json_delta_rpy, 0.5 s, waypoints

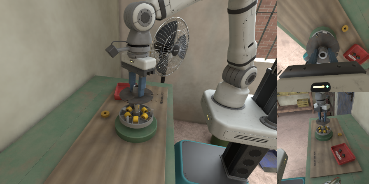R 504 323 180, 0 1 -100, 81 -58 -1, 34. Camera 416 734 413, 17 -85 -50, -98 -22 3

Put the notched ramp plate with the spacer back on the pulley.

{"arm": {"position": {"x": -0.6, "y": -1.4, "z": -8.8}, "rotation": {"roll": 0.0, "pitch": -0.1, "yaw": 0.5}, "grip": 0.00}}
